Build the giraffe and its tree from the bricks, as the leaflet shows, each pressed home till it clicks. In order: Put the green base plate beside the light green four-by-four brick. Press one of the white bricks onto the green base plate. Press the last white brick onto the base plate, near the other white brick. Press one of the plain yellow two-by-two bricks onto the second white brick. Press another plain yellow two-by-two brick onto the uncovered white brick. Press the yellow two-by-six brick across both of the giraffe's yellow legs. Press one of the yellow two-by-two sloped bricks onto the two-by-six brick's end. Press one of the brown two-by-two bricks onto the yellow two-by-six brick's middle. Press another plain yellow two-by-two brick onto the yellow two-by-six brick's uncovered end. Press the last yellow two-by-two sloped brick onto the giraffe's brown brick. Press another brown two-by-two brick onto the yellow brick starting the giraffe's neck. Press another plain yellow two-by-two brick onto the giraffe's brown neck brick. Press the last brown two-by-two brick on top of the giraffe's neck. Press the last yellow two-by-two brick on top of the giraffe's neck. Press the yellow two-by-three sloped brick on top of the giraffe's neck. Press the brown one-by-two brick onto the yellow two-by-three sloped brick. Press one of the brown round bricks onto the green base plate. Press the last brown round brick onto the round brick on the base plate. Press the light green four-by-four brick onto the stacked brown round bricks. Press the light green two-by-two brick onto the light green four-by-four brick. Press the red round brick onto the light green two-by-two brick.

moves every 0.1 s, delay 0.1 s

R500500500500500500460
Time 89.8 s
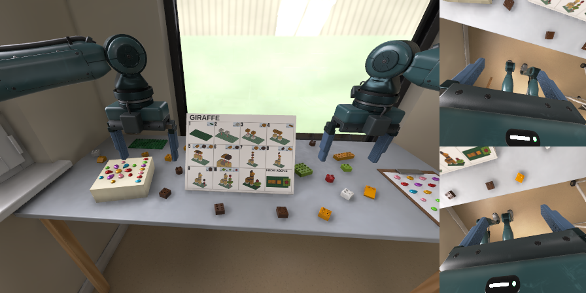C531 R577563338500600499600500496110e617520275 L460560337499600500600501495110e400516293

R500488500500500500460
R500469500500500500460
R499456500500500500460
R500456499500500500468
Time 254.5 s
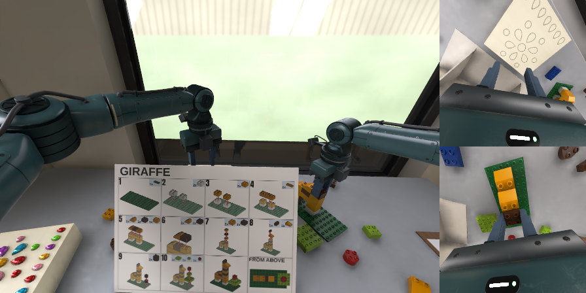C531 R579605351500600501588500547030e613535285 L489587362500600500589500546051e434529311

R500516500
R500517500
R500516500
R500509500
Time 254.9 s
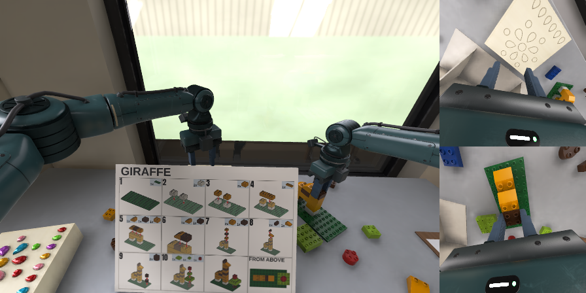C531 R579606352500600501588500547030e613536286 L489586362500600500589500546051e434529311

R500503500
R500502500
R500501500
hold
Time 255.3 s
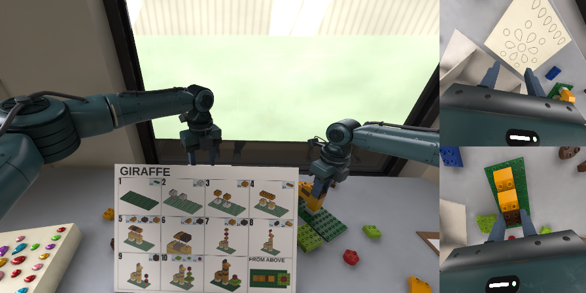C531 R579606351500600500588500547030e613536285 L489587362500600500589500546051e433529310

hold
R500501500500500500521
hold
hold
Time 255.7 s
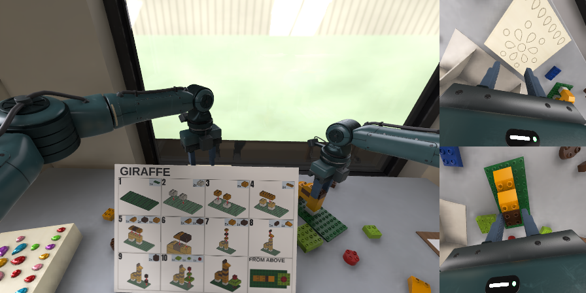C531 R579606351500600500588500547041e613536285 L489587362500600500589500546051e433529310

R500500500
R500498500 L497501501500501500500
R500485500 L482506504501504501500
R499471497500499500500 L463511508503508501500
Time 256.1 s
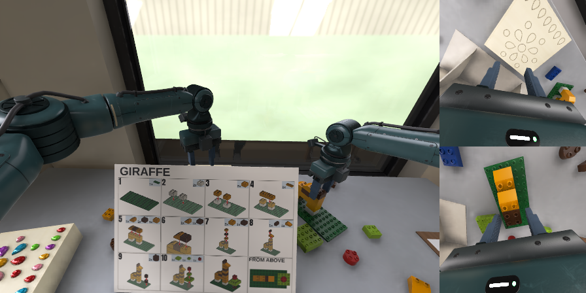C531 R579606351500600500588500547051e613536285 L488587362500600500589500545051e433529310

R493468482500493500500e509484488 L447515510504512501500
R488476464499487500500e516487480 L440517512504514501500
R484490449499482500500e521494474 L438517513504515502500
R481501440500479500500e522499471 L438517513504515502500
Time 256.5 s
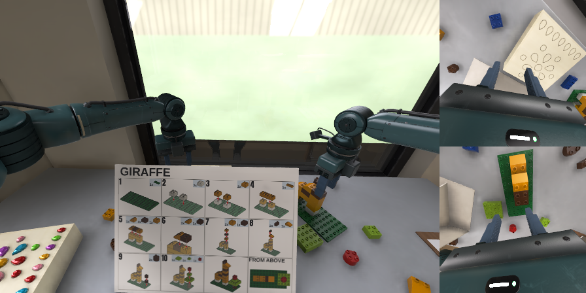C531 R576594341500600500582500558051e616531280 L466593367499600506596500529051e419532308

R478508437500478500500 L438518513504515501500
R476511438499479500500 L438518513505515501500e469511485
R472514441499478500500 L437517514505515501500e472509484
R468516446499479500500 L439517513505515501500e477509486
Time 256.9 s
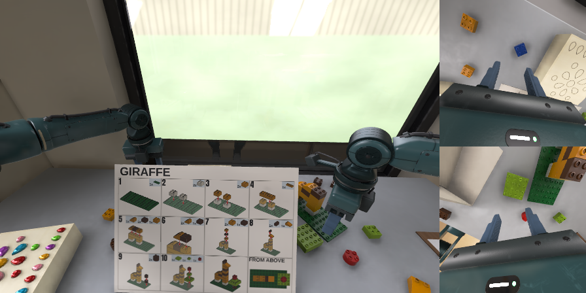C531 R566597315500600501560499580051e625532269 L440601373499599513600500507051e405536301

R468516455499482500500 L439518513505515500500
R473514467499485500500 L440519512504515500500
R484508482 L449519510504512500500
R494503494 L463517508503509500500
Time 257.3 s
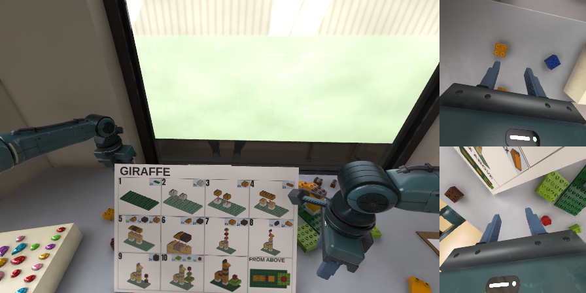C531 R555603298500600500539500592051e624533270 L415608378503598518599499486051e396541296

L480510504502506501500
R500500500500499500500 L494503502
hold
L500500500
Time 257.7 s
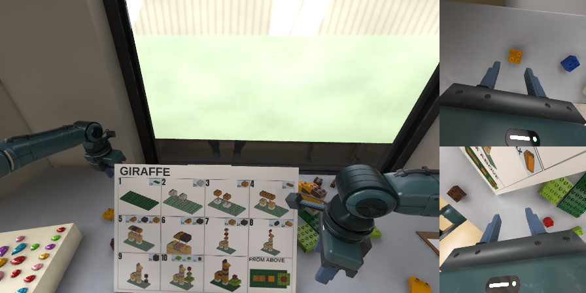C531 R554603297500600500538500593051e623533271 L407612380504598520598500479051e395545295

L501502501
L503514507500498500500
L506527512500497499500
L506533512
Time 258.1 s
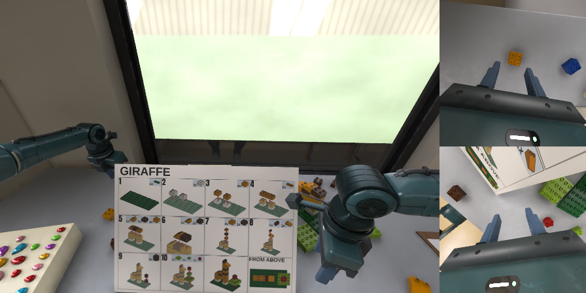C531 R554603297500600500538500593051e623533272 L408615382504598521598500481051e396546296

L503530508500499500500
L501518504
L500507501
hold
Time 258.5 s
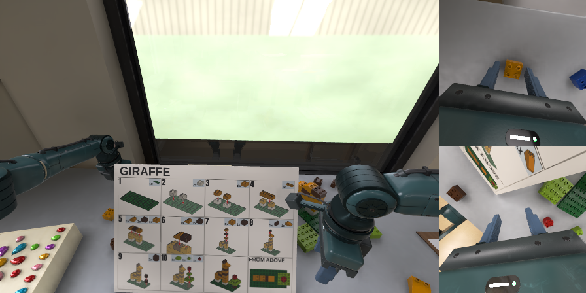C531 R554603297500600500538500593051e623533271 L409625384504598520598500482051e403553300

hold
L500500500500500500460
L500500500500500500460
L500500500500500500460
L500500500500500500460
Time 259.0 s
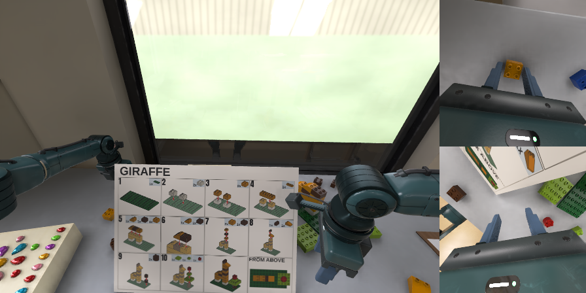C531 R554603297500600500538500593051e623533271 L409625384504598520598500482042e403553300

L500500500500500500467
hold
L500492499e497492499
L499478496e490483496
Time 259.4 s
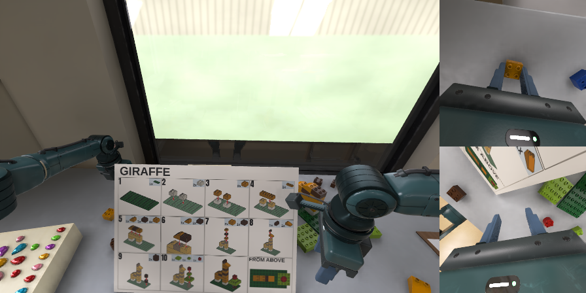C531 R554603297500600500538500593051e623533271 L409625384504598520598500482030e403553300

L507464493500497500500
L522460491500491500500
L539463490500486500500
L551470488499482500500
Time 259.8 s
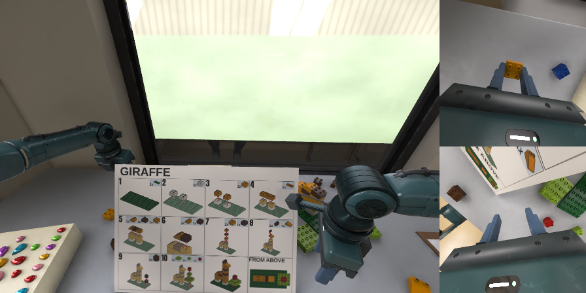C531 R554604297500600500538500593051e623533271 L415611382502598521600500491030e398545298

L558476486499479499500e511479507
L561478486500478499500
L561479486500478499500
L561479486500478499500
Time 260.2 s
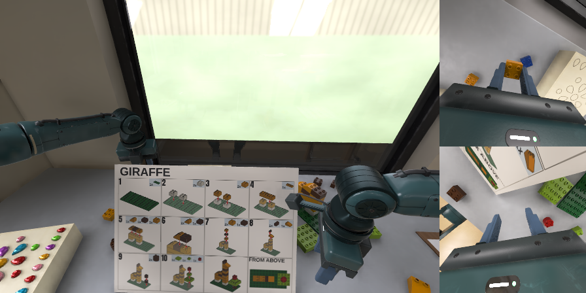C531 R554604297500600500538500593051e623533271 L439601375496598521598500520030e402536300

L556481487500480500500
L547484488499484500500e528486511
L531489492499489500500
L514495497500494499500
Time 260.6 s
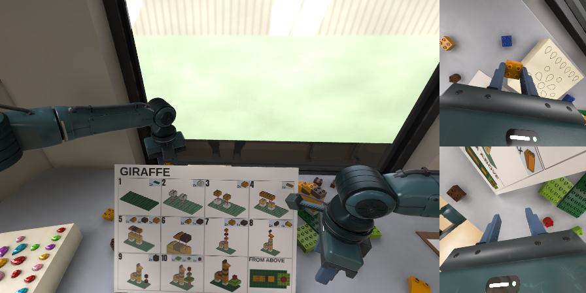C531 R554604297500600500538500593051e623533271 L461593370490598518589501545030e413531305

hold
hold
hold
B500499500
B500495500
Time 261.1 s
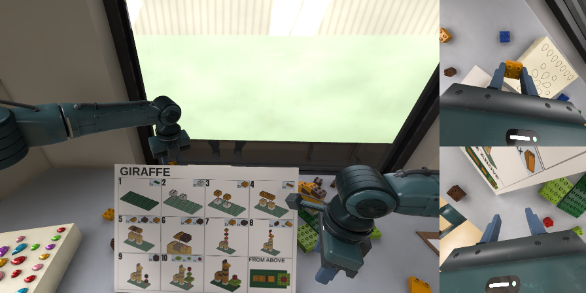C531 R554603297500600500538500593051e623533271 L463593370490598518588500548030e415530306

B500491500
B500486500
B500481500
B500476500
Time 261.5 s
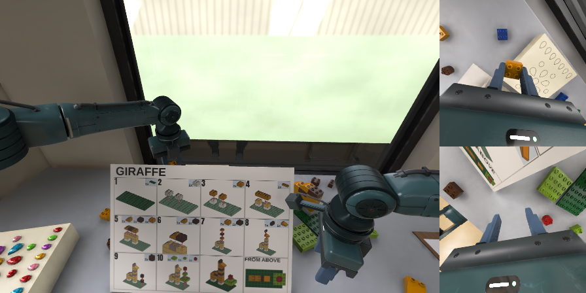C531 R554603297500600500538500593051e624533271 L462593370490598518588500548030e416530306

B500472500
B500469500
B500467500
B500465499
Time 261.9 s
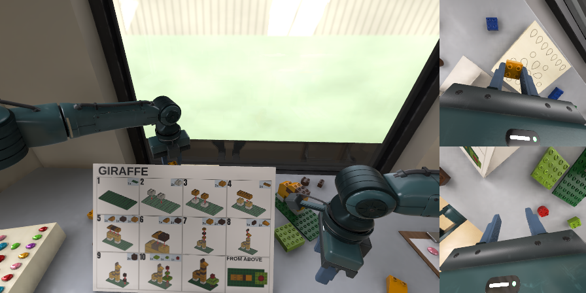C531 R554603297500600500538500593051e623533271 L463593370490598518588500548030e416530306

B500463499
B500461500
B500461500
B499462500
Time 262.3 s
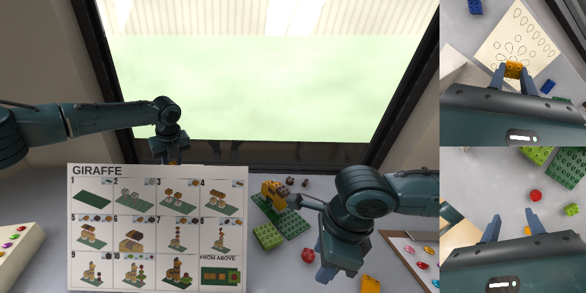C531 R554603297500600500538500593051e625533271 L462593370490598518588500548030e417530306

B499463500
B500465500
B500467500
B500470500
